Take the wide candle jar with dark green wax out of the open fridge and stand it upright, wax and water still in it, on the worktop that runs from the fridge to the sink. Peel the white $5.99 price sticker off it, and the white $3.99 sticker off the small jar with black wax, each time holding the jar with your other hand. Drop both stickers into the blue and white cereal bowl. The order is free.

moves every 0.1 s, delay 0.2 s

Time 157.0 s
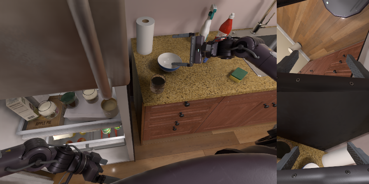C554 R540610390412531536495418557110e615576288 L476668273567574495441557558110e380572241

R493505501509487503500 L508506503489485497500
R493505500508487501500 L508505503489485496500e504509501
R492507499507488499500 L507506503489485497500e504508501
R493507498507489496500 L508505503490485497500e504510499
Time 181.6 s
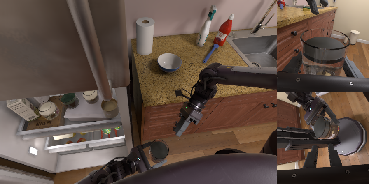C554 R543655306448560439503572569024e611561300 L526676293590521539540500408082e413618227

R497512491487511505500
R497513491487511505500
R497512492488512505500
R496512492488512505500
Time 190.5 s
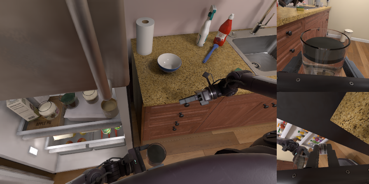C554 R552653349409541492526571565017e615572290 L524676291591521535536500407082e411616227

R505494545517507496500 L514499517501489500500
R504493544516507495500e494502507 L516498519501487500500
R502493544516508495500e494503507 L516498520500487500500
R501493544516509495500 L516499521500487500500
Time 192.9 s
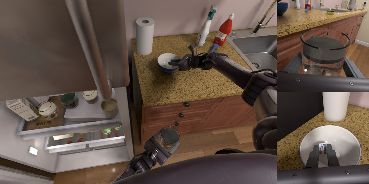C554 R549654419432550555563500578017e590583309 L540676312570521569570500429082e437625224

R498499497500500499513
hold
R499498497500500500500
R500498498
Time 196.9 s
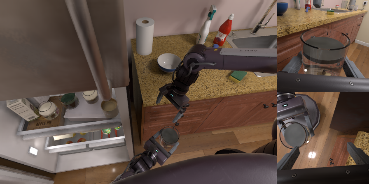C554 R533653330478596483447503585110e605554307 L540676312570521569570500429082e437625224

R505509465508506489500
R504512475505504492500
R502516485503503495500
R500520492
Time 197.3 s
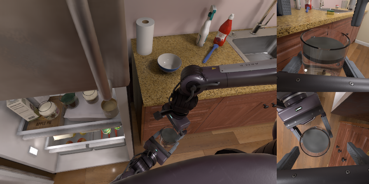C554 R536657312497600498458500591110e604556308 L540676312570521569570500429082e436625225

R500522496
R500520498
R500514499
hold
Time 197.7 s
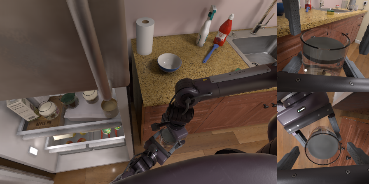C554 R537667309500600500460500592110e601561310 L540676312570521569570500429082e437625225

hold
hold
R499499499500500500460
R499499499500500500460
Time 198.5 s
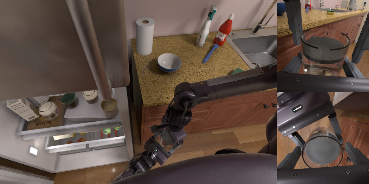C554 R537669309500600500460500592094e600561311 L540676312570521569570500429082e436625225

R500500499500500500490
R499500499500500500490
R499499499500500500490
hold
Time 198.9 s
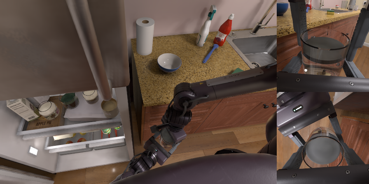C554 R537669309500600500460500592082e600561311 L540676312569521569570500429082e437625225

hold
hold
hold
hold
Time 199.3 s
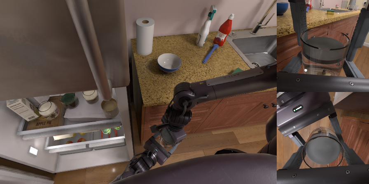C554 R537669309500600500460501592082e600561311 L540676312569521569570500429082e437625225

hold
R500500499
hold
hold
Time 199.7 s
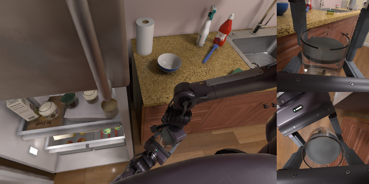C554 R537669309500600500460501592082e600561311 L540676312569521569570500429082e437625225

hold
R499500499 L499498498500500499528
hold
hold
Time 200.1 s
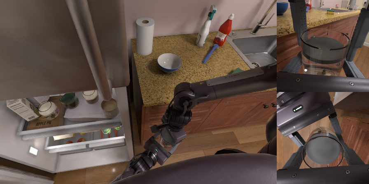C554 R537669309500600500460501592082e600561310 L540676312569521569570500429082e437625225

hold
hold
hold
L495500495
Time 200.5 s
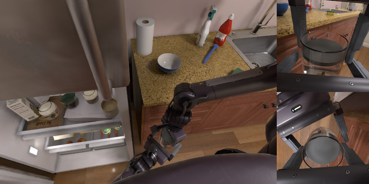C554 R537670309500600500460500592082e600562311 L540675312570521569570500429110e436625225

L488500488
L479499479
L471499472500499500500
R498496502501498500500 L464497473499497501500
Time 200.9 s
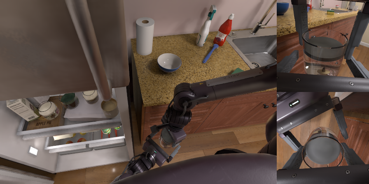C554 R537670309500600500460500592082e600562310 L537676309570521569570500429110e431625221

R498493507501495500500 L458494482497495502500
R497490514500491500500 L454492494494492503500e468488483
R495487520500487500500 L451490505492489504500e471487487
R494483525500484500500 L449488511490487505500e475487488
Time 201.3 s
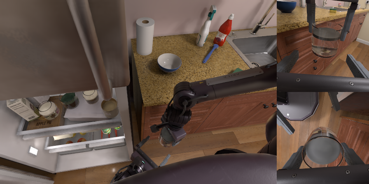C554 R537668312500600500455500589082e600560311 L520674300565526572574499433110e417621211

R494481526500482500500e493488507 L448487513489486505500e477486489
R494482526501482500500e492488507 L447486513490485506500e479487491
R493483526501482500500 L447486512490485506500
R494483526500482500500 L448487512490486505500
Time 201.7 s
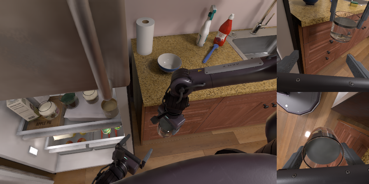C554 R535663321500600500437500577082e598557313 L501670304550540577585496447110e409616207

R494483526500482500500 L448487513490486505500
R494485527501482500500 L449486514490486505500
R495488527501482500500 L449485515491485504500
R496491528500482500500 L450485516492485503500
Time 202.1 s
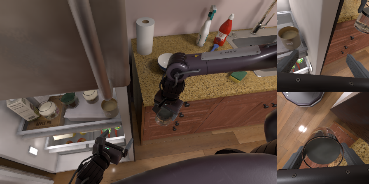C554 R532656333500600500418500557082e595553315 L477664310529555578595496468110e401610204

R497494529500482500500 L451485517493485502500e489491508
R498495530501482500500 L451485519494485502500
R498497529501482500500e484494508 L451485520495484501500
R498497529501482500500e481494510 L453484521495484500500e500502505
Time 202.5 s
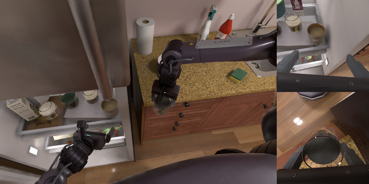C554 R530653348500600500404500528082e589550319 L453657318506567574600498493110e395605206

R498497530501482500500 L454484522496484500500e507508512
R498497530500482500500 L454484522496484500500e512513516
R498497529500482500500 L454484522496484500500
R498497529501482500500 L456484522497485500500
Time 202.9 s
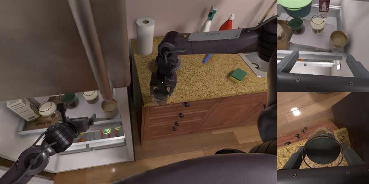C554 R530653362500600500400500501082e581549323 L432650328489572568598499518110e397607211

R498497529501482500500 L459485520497486499500
R498497526501484500500 L466487516497488499500
R499499521501487500500 L476491510498491500500
R500501514500491500500 L486493505499495501500
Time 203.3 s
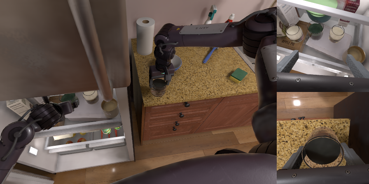C554 R529652375500600500404500474082e573548325 L413644338475576560592499539110e405614220

R500503506500495500500 L495496501
R500506501
R500508499
R500509499
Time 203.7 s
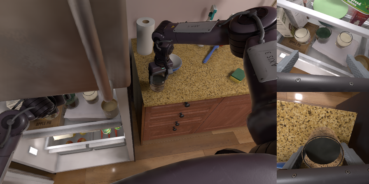C554 R529654380500600500407500462082e569549326 L408642340471577557589500545110e407614222

R500510499
R500509498500499500528
hold
hold
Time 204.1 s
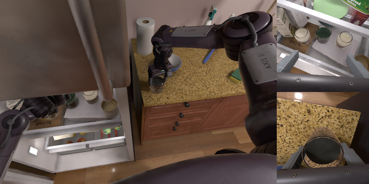C554 R528659381500600500407500462082e566553327 L408642340471577557589500545110e406614223

hold
hold
hold
hold
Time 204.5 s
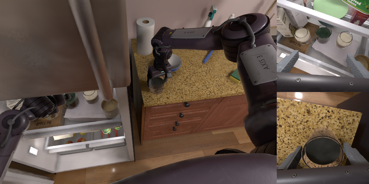C554 R528660381500600500408500461108e566553327 L408642340471577557589500545110e406614223

hold
hold
hold
hold
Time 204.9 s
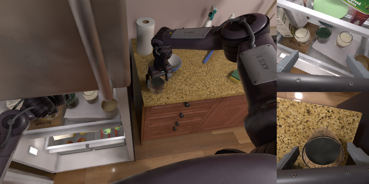C554 R528660381500600500408500461110e566553327 L408642340471577557589500545110e406614223

hold
R501499499
L501500499
hold
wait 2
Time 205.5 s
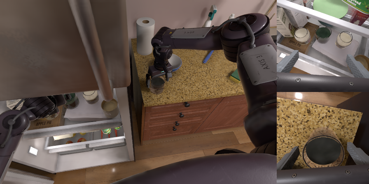C554 R529660381500600500408500461110e566553327 L408642340471577557589500545110e406614223

R500489498
R501478498
R502474496500502500500
R504476492500505500500
R510482484500510500500
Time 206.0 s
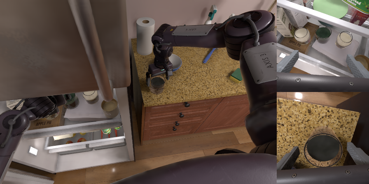C554 R529654381500600500408500462110e569549326 L408642340471577557589500545110e406614223

R515490476500515500460e522492493
R516497469499518500460e525495491
R514501463498518500460e525501490
R511507456496518500500e526508489
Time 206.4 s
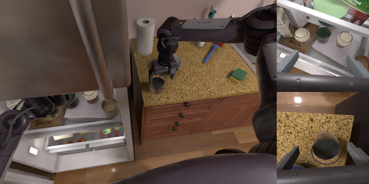C554 R533648373500600500402500479110e581546323 L408643340471577557589500545110e406614223

R508511451495517501500e522509489
R507515447494517501460
R506514447494517501460
R507514449494516500460
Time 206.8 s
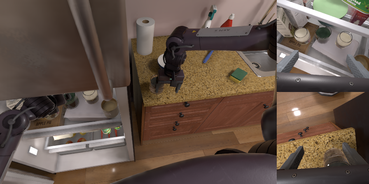C554 R538652354498600495400499506074e593549317 L408642340471577557589500545110e406614223

R507513453493516500460
R506511459492516501464
R505509465491516501500
R505507471490515501500
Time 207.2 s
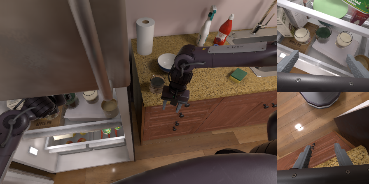C554 R541657335496599487404500528046e599552312 L408642341471577557589500545110e406614223

R505505477490514500500
R505503483489514500500
R505502486488514501500
R504502489487514501500
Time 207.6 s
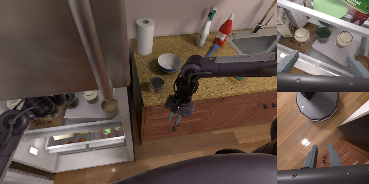C554 R543661322491596475413505550024e604555308 L408642341471577557589500545110e406614223

R504501490487514501500
R504500490487513501500
R504501490487513501500e498502501
R504501491488514501500e499503502
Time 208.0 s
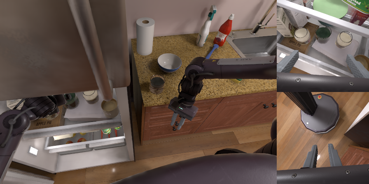C554 R545662317481589458428516567024e605558307 L408642341471577557589500545110e406614223

R504500491488514500500
R504500490487513500500
R504501491487513501500
R503500492488514501500
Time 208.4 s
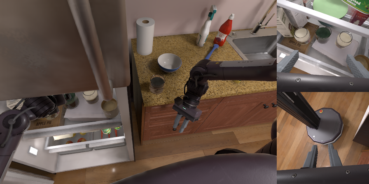C554 R547662314471580448441528575024e606558306 L408642341471577557589500545110e406614223

R503500492488514501500
R503500491488514501500
R503500491487514501500
R504500492487513501500
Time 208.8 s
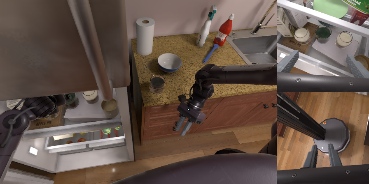C554 R549663310457567440458544579024e607562305 L408642341471577557589500545110e406614223

R503500492488513501500
R503500492488514500500
R503500493487514500500
R503500493487513501500
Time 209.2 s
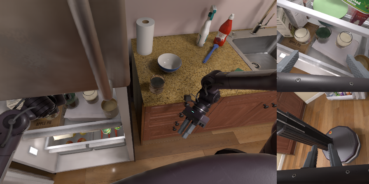C554 R550663307443555438474559576024e608565302 L408642341471577557589500545110e406614223

R503501493488513501500
R503501493488514501500
R504500493487514501500
R504500494487514500500
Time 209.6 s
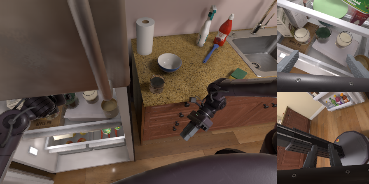C554 R552664304430542442489573567024e610568299 L408642341471577557589500545110e406614223

R503500494488514500500
R503500494488514501500
R504500494488514501500 L499499498
R504501495487514501500
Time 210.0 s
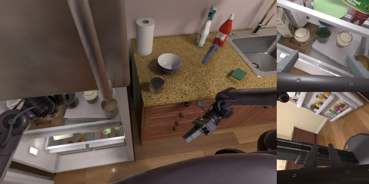C554 R554664302418531451501585552024e613570294 L408642341471577557589500545110e406614223

R503501495487514501500
R504501495488513500500
R504501495490512500500
R503500496492509501500
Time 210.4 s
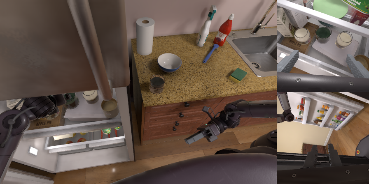C554 R555665301410522462508593536024e616572289 L407642341471577557589500545110e406614223

R502500496494506501500
R500500498497504500500
hold
hold
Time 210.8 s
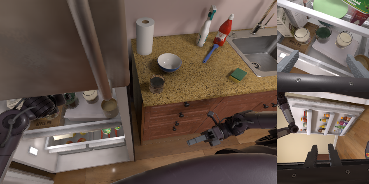C554 R557665300405517473511597521024e619573282 L407642341471577557589500545110e406614224

hold
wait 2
R499501498 L499501499
R499505498e499504502 L499505499e499505502
R499510499e500510502 L500510499e500511502
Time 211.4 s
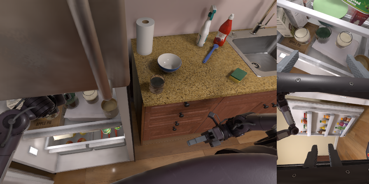C554 R557665300405517474512597521024e619573282 L407642341471577557589500545110e406614224

R500514500e500516501 L500515498e500517502
R500520499e499521501 L500520499e499519501
R499524499e498525502 L499524499e498519500
R499523499e498525501 L499523499e498519500
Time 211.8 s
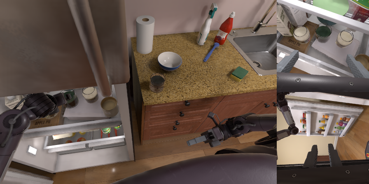C554 R557666300405517474512597521024e619574282 L408642341471577557589500545110e405615224

R500520499e499522501 L500521498e499520501
R500519498e500520501 L499519498e500521502
R499521499e499522501 L499521499e500521501
R499520499e499522500 L499520499e501521502
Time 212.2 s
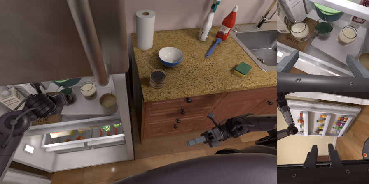C554 R557667300405517474512597521024e618574282 L408644341471577557589500545110e405613223

R499519499e500521500 L500519499e501521502
R500519498e500521501 L500519499e500521502
R500520499e499521501 L500520499e500521501
R500520499e499521501 L499520498e500520501
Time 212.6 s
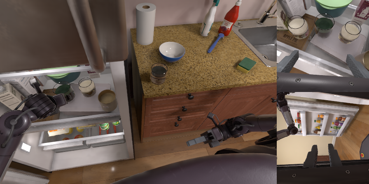C554 R557667300405517474512597521024e618574282 L407644341471577557589500545110e405613223

R499519499e500521500 L499519498e500520501
R499519499e500521500 L499520499e500520501
R499518499e500520501 L499519499e501521502
R500520499e499521501 L500520499e500521501
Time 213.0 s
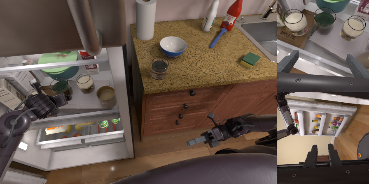C554 R557667300405517474512597521024e618575283 L407644341471577557589500545110e404614223

R500519499e500521500 L500519499e501521501
R499518499e500520500 L499518499e501521502
R499515499e501516500 L499515499e503522503
R500510499e502511500 L500510499e503518503
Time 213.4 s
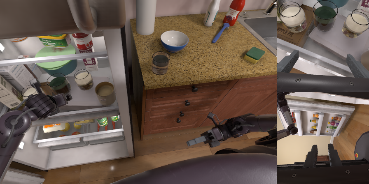C554 R557667300405517474512597521024e618575282 L407643341471577557589500545110e405614224

Re501506500
hold
hold
hold
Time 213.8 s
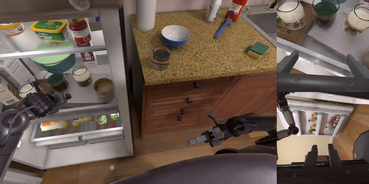C554 R557665300405517474512597521024e619572282 L408641341471577557589500545110e406614224

hold
L495501506
L491502514
L487503524
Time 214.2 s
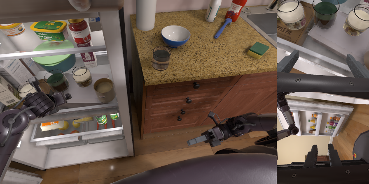C554 R557665300405517474512597521024e619572282 L407642341471577557589500545110e406614224

L484503530
L484503531
L485503528
L488502522
